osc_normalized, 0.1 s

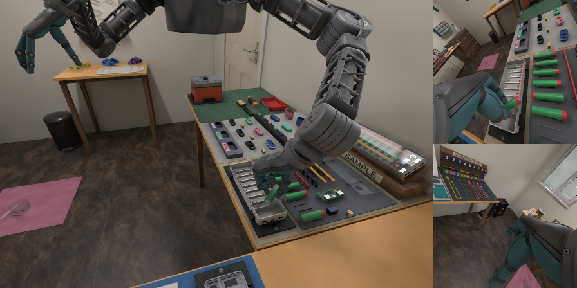R 529 -36 313, 0 0 -100, 100 0 0, 96, tips 15 -12 123, 21 106 124, 4 106 125, -13 107 122. L 292 559 55, -3 13 -99, -12 98 13, 5, tips 15 -33 124, 16 -60 125, 7 -45 63, -11 -43 55. Base. Camera 659 715 431, -61 -58 -53, -69 73 0

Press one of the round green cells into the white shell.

[0.000, 0.000, 0.000, 0.000, 0.000, 0.000, -1.00, 0.000, 0.000, 0.000, 0.000, 0.000, 0.000, 0.000, 0.000, 0.000, 0.000, 0.000, 0.000, 0.017, -0.017, -0.015, 0.010, -0.002, -0.260, 1.00, 0.000, 0.000, 0.000, 0.000, 0.000, 0.000, 0.000, 0.000, 0.000, 0.000, 0.000, 0.000, 0.000, 0.000, 0.000]
